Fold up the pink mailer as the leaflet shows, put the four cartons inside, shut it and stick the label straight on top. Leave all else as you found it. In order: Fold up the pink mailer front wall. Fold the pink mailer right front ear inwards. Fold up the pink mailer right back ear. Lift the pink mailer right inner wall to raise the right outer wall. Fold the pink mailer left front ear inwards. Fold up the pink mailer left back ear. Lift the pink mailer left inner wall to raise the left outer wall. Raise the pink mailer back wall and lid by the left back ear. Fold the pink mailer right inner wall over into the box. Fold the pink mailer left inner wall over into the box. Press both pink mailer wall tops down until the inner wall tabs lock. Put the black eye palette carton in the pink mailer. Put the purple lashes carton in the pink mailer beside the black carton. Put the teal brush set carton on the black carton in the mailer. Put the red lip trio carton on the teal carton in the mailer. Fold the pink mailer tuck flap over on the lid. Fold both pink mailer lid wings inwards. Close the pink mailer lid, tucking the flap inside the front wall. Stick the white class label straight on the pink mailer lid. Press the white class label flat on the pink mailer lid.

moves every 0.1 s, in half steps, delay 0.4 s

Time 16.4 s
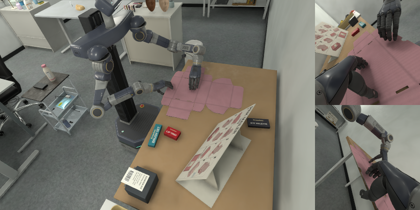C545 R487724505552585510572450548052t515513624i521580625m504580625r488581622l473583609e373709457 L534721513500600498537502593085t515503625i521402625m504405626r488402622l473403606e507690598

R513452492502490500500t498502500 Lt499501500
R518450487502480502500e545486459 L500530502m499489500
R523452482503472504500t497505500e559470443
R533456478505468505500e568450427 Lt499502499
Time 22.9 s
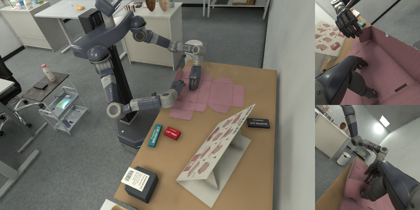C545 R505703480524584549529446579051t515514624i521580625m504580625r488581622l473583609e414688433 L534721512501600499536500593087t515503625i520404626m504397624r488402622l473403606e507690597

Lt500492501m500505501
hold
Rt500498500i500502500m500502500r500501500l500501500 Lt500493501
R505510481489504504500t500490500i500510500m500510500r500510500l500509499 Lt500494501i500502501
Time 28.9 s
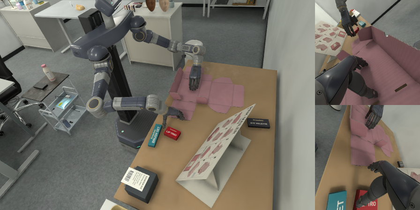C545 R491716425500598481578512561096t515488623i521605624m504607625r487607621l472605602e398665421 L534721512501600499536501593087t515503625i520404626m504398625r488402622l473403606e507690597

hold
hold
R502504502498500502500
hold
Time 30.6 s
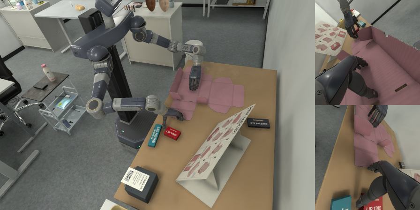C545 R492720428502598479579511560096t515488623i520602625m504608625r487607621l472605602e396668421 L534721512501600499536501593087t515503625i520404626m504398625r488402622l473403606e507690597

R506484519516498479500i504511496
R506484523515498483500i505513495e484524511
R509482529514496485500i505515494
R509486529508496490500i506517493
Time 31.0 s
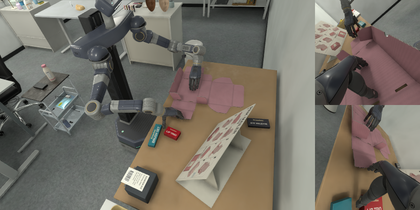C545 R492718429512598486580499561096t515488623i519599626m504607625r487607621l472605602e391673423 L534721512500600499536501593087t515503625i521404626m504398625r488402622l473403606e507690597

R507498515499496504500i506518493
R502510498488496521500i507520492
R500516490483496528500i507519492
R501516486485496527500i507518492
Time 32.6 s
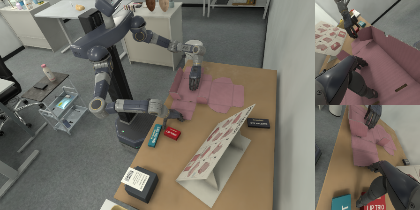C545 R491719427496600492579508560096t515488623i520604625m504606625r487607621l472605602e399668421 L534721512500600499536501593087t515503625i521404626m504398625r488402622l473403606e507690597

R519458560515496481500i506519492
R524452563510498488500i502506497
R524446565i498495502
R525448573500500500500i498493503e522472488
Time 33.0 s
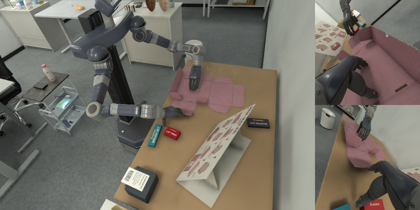C545 R493713431517598508579482559096t515488623i518600626m504606625r487607621l472605602e391676424 L534721512500600499536501593087t515503625i520405626m504398625r488402622l473403606e507690597

R528456584493500507500e537450481
R531464592490500512500i499499500e555438480
R534474596487500517500e572432485
R530482584487500517500e576438494
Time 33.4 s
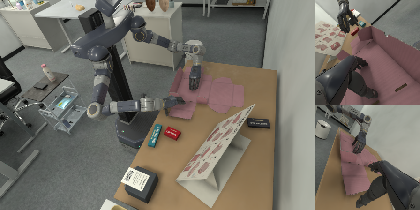C545 R498703445526595516575469558096t515488623i523610623m504606625r487607621l472605602e392678425 L534721512501600499536501593087t515502625i521404626m504398624r488402622l473403606e507690597

R507492517497500507500e520480498
R482500446505500495500e457526500
R472508416508500490500e440544503
R473518418506500491500e444540506
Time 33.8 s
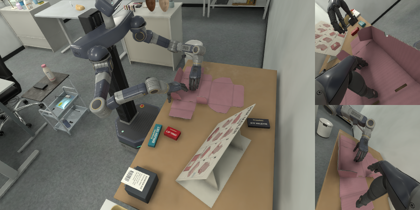C545 R504695464518598509577480560096t515488623i521603625m504606625r487607621l472605602e404665421 L534721512501600499536501593087t515503625i521404626m504398624r488402622l473403606e507690597

R476522425505500493500e457532508
R477520431e469524508
R481514438498500502500e482508503
R484502446497500505500e491492497
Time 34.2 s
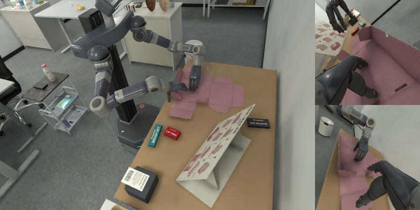C545 R502694458518598510577480560096t515488623i521601626m504606625r487607621l472605602e401666421 L534721512501600499536501593087t515503625i521404626m504398624r488402622l473403606e507690597

R492474465497500505500e501476492
R497452484e502464489
R500464498498500502500e505474493
R500488502e502490498
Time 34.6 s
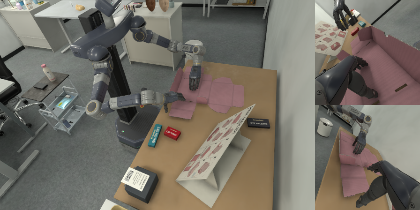C545 R496698443521597512577476560096t515488623i521601626m504606625r487607621l472605602e393671422 L534721512501600499536501593087t515503625i521404626m504398625r488402622l473403606e507690597

Re500500500
hold
R502506500498500502500
R497536482491500508500
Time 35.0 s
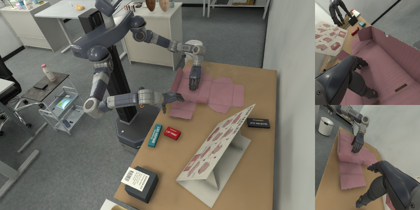C545 R495691437519598510577479560096t515488623i521601626m504606625r487607621l472605602e393666421 L534721512500600499536501593087t515503625i521404626m504398625r488402622l473403606e507690597

R489568463482502513500
R486582456479502516500
R486582458479500518500e504498499
R493576471481500518500
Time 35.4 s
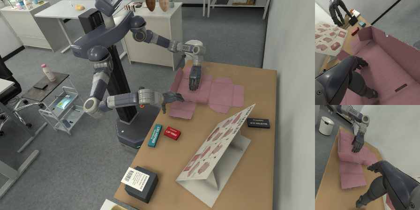C545 R495693437518598509578481560096t515488623i521601626m504606625r487607621l472605602e393666421 L534721512501600499536501593087t515503625i521404626m504398625r488402622l473403606e507690597

R499566486483500517500
R502548500486500513500
R504530509489500508500
R507514515
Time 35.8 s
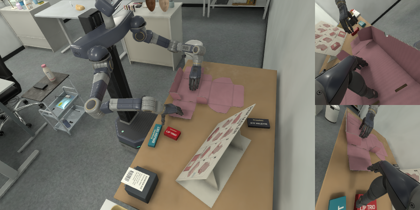C545 R491711427505600494579500561096t515488623i521601626m504606625r487607621l472605602e394667421 L534721512501600499536501593087t515503625i521404626m504398625r488402622l473403606e507690597

R508504519498500500500
R508504521
R506502519502500500500m501502500e502498500
R503498516510500488500m501503500e482514503
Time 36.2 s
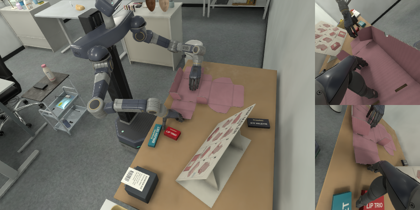C545 R491720426497599485579512560096t515488623i521601626m504605625r487607621l472605602e398667421 L534721512500600499536501593087t515503625i521404626m504398625r488402622l473403606e507690597

R501492514518498478500i502508498m501503500
R501484518522498474500i503510497
R504480524522498474500i504512496m501503499
R507478527518496476500i504514495m501503499
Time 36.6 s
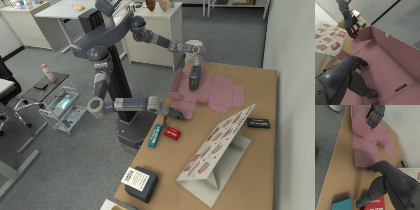C545 R492720429499599485579510560096t515488623i519599626m504605626r487607621l472605602e398667421 L534721512500600499536501593087t515503625i521404626m504398625r488402622l473403606e507690597

R509478527513496481500i504512495
R505484517508498490500i503509497
R504494509m500501500
Rm499499500
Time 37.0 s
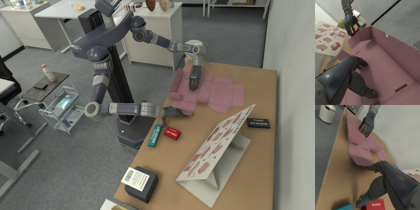C545 R492716432518598500579485560096t515488623i520604625m504607625r487607621l472605602e390676424 L534721512500600499536501593087t515503625i520404626m504398625r488402622l473403606e507690597

Ri500502499m499498500
Ri499500500
Ri499499501
R504490509504500499500i499498501
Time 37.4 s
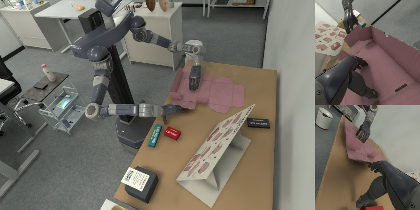C545 R494714435524597505577477559096t515488623i523611622m505609625r487607621l472605602e388680426 L534721512500600499536501593087t515503625i520404626m504398625r488402622l473403606e507690597

R510472521512498498500i500497501
R514460534515496495500i500498501e509494496
R516454546513498494500i499498501
R521452557508500497500m501501500
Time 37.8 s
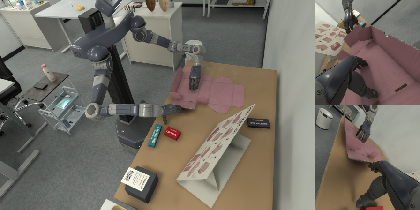C545 R494714435524597506577477559096t515488623i522610622m504607625r487607621l472605602e388680426 L534721512500600499536501593087t515503625i521404626m504398625r488402622l473403606e507690597

R524450567502500502500
R526456577495500507500e535454481
R530464584490500512500i501503499e549440479
R530474588489500516500e566436484
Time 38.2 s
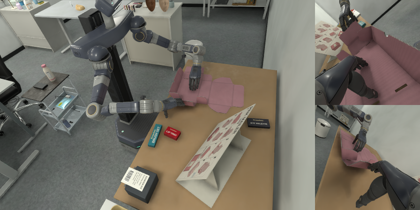C545 R497705443528595516575469558096t515488623i521605625m504606625r487607621l472605602e390679425 L534721512500600499536501593087t515503625i521404626m504398625r488402622l473403606e507690597

R533482590487500517500e578436492
R520490551492500512500i501502499e548458497
R492496479502500500500e484504499
R474504425506500491500e441536501
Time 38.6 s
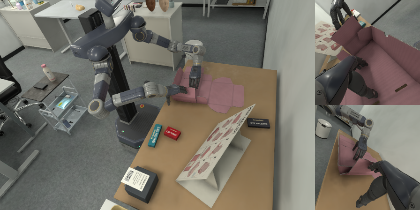C545 R502696460521597511577476559096t515488623i521605624m505607625r487607621l472605602e398670422 L534721512500600499536501593087t515503625i520404626m504398625r488402622l473403606e507690597

R472514416508500490500m499500500e440544505
R476520423507500493500e455538508
R477522429e465530508
R480516435i500499500e476514504
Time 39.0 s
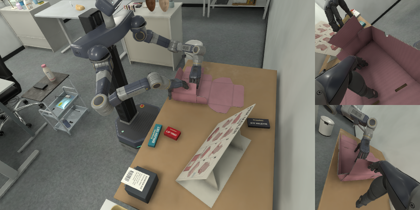C545 R503694463517598508578482560096t515488623i521607624m505607625r487607621l472605602e405662421 L534721512501600499536500593087t515503625i521404626m504398624r488402622l473403606e507690597

R481508440496500503500e488500500
R488488455495500505500e495484495
R494458477e504470491
R499454492e504468491
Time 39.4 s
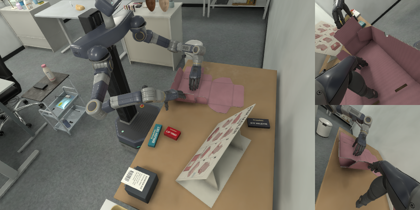C545 R497698446521597512577476559096t515488623i522607623m504607625r487607621l472605602e394670422 L534721512500600499536501593087t515503625i521404626m504398625r488402622l473403606e507690597

R502476500498500502500e505482495
hold
hold
hold
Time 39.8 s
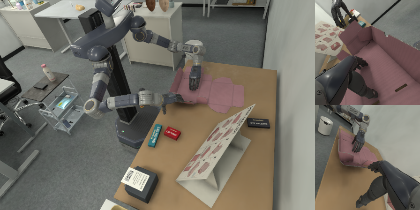C545 R495693438520598510577478559096t515488623i522606624m504607625r487607621l472605602e393668421 L534721512500600499536501593087t515503625i521404626m504398625r488402622l473403606e507690597

R513500524496486503500t500508501i499490502m500494500r500494500l501494503 L500492510t501487501i500506500m500507501r500506500l500503501
R526498544493470507500t500510501l501492504 L498458513498498502500t501474501i500513501m500510501e508484511
R530496553492466510500t500508501i500493501m500494500r500494500 L496432521487496504500t502467497i500518500m500511500e501488526
R526496554491466508500m500494500r500494500l500501500 L490426534479494506500t501472495i500516499m500511499r500505500l499502501e488504537
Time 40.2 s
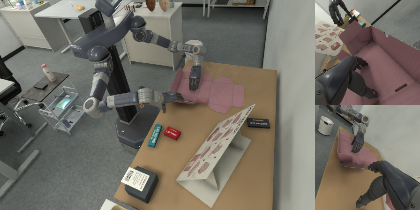C545 R495691438519598510578479559096t515488623i522606624m504607625r487607621l472605602e393665421 L534721512500600499536501593087t515503625i521404626m504398625r488402622l473403606e507690597

R522496555491466508500t500504500i500498500m500498500l500499500 L482432544473492507500t499508499i501494499m500502500r500503500l499504501e471522544
R524498553491466508500t500501500i500499500m500497500 L481440550469490510500i501496499m500505500r500510500l499505500e462532546
R528500552491468508500t500499500i500501500 L483446552467490510500i500498499m500505500r500505500l500504500e457534540
R519500535493480505500t500498500i500501500 L490466534479494508500i500503500m500505500r500505500l500504500
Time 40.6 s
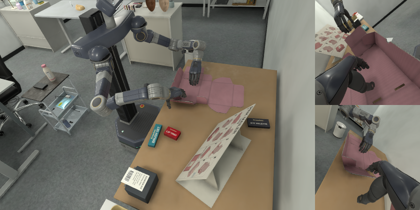C545 R500691446511599508565487575086t515497624i521596625m504600625r488600621l472597606e403662420 L534711515498600494534507594043t516473624i520420626m504409625r488408622l473409609e508688600

L496488511492498503500t500501500i500501500m500501500r500503500
R498500498500500500500 Lt500501500m500503500r500503500
hold
hold
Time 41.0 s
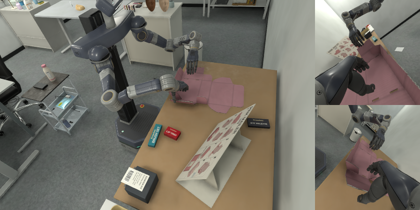C545 R506691458504600503544495589083t515498624i521596625m504596625r488596621l473596606e419657423 L530698525493595471526530592053t515485624i521419625m504416625r488416622l472415609e500694610

hold
R502498510498494502500 L496490511494498501500
R506496523496488503500 L490482524487496504500
R516500546496484503500 L473482542479492506500
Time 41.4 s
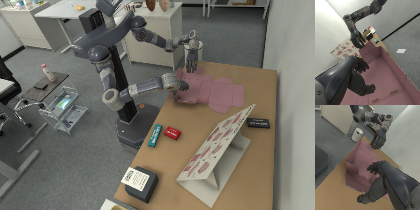C545 R506691458504600503544496590083t515498624i521596625m504596625r488596621l473596606e421656424 L530697525492595470526531591052t515486624i521419625m504419625r488419622l472417609e498695611

R524504565497484505500 L451488554472490503500
R529508582496488503500e556492528 L432502561470490501500
R531512590e552494529 L420516563470492501500
R527516591e544504529 L417524560469492499500
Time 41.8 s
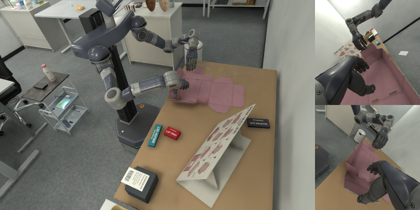C545 R507691461502600501538498592083t515498624i521596625m504596625r488596621l473596606e424656425 L529695528491592463523538590052t515486624i521419625m504420625r488419622l472417609e496697612

R525526581e540512529 L428528552471492499500
R518546554e529522523 L460538536476492502500
R511566528e515530516 L491550520480494504500
R506578513 L512558510483494505500
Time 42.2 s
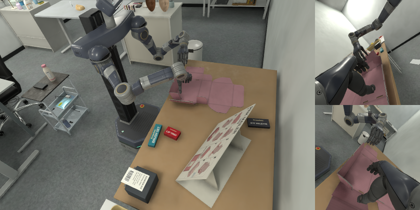C545 R514693479500600500531500595083t515498624i521596625m504596625r488596621l473596606e436654430 L514696541494581442516558580052t515486624i521419625m504420625r488419622l472417609e472713613

R503578506 L521558506485494505500
R500568502500500500500 L513536504490496502500
R500554502 L502510502
R500538502
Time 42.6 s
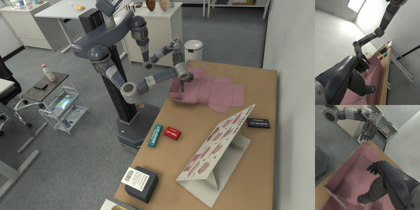C545 R518705490500600500532500595083t515498624i521596625m504596625r488596621l473596606e442658435 L508704547498569427510572568052t515486624i521419625m504420625r488419622l472417609e449722597

R498528500e501510504
R498524500e500506502 L498500500
R498524498
R497526496m500501501
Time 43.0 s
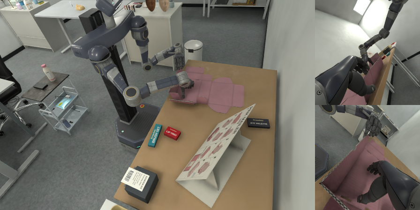C545 R519719490500600500532500595083t515498624i521596625m504596625r488596621l473596606e442667438 L510711548499564423507577564052t515486624i521419625m504420625r488419622l472417609e446723593

Rm500502502
Rt500502500
hold
Rt500500501i500502500m500505502r500502500l500502500 L504498497
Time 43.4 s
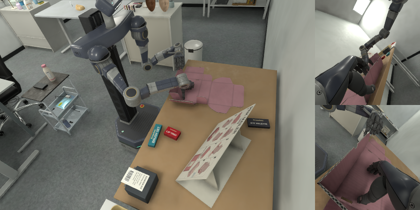C545 R519721491501600500532499595084t515496624i521596625m504594624r488596621l473596606e442668438 L510711548499564423508577564052t515486624i521419625m504420625r488419622l472417609e446723593

Rm500506502 L519498494498498502500
Rm500507502 L535498492496498503500
L540496487498500502500
Rt499499500m499508502 L538494483504502501500
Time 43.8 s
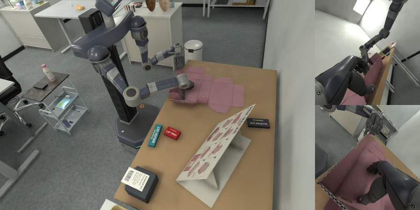C545 R519721491501600501532499595084t515496624i521596625m504595624r488596621l472597606e442669438 L510711548499564423508577564052t515486624i521419625m504420625r488419622l472417609e446723594

Rm499509502 L536492477512506498500e550482550
Rm499510502 L535492469516508497500e562476552
Rt499498499 L531492456522512496500
Rm499511501 L524494441526518495500
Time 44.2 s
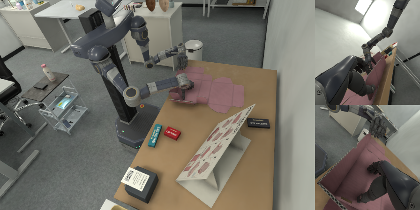C545 R519721491501600501532499595084t516497625i521598625m505595625r488598621l472598605e442669438 L517710545498564423506577563052t515487624i521419625m504420625r488419622l472417609e451722599

Rt499497498 L512498431526518495500
Rm498512500 L497502427521514494500t498499500
Rt498497499m498513500 L480508433513508496500
L465514441508504497500
